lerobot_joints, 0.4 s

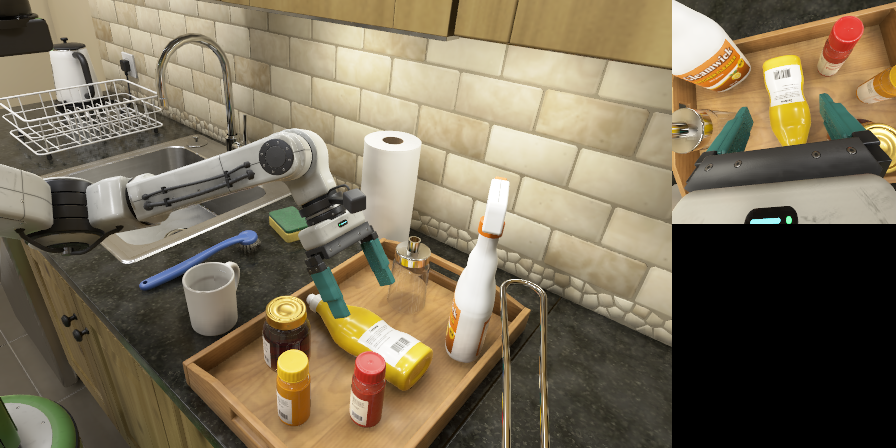R joints -125 48 71 102 108 81 36, 536 523 1020, 62 0 -79, -1 -100 0, 94. Torso joints 558. Camera 855 100 1457, -57 64 -52, 73 68 3
{"j1.pos": -124.6, "j2.pos": 48.3, "j3.pos": 71.5, "j4.pos": 101.9, "j5.pos": 107.7, "j6.pos": 80.9, "j7.pos": 35.6, "grip.pos": 100, "t1.pos": 557.5}

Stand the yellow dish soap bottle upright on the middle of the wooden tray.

{"j1.pos": -120.3, "j2.pos": 45.1, "j3.pos": 74.1, "j4.pos": 95.9, "j5.pos": 112.1, "j6.pos": 74.9, "j7.pos": 37.6, "grip.pos": 100, "t1.pos": 557.6}
